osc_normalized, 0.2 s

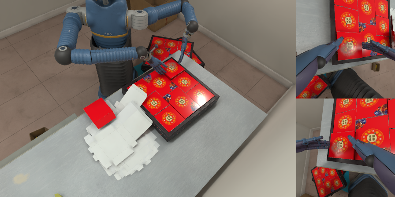R 318 422 928, -83 35 -44, 56 45 -70, 30, tips 62 120 84, 27 160 111, 5 171 118, -16 162 113. L 252 509 939, 21 -89 -40, -42 -45 79, 31, tips 62 -120 84, 27 -160 111, 5 -171 119, -16 -162 113. Camera 1461 357 2063, -56 0 -83, -5 100 3

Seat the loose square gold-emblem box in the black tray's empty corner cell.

[0.004, -0.005, 0.002, -0.008, -0.003, -0.005, 0.51, 0.000, 0.000, 0.000, 0.000, 0.000, 0.000, 0.000, 0.000, 0.000, 0.001, -0.001, 0.008, -0.001, 0.003, -0.001, 0.003, 0.007, 0.004, 0.50, 0.000, 0.000, 0.000, 0.000, 0.000, 0.000, 0.000, 0.000, 0.000, -0.006, 0.000, -0.001]
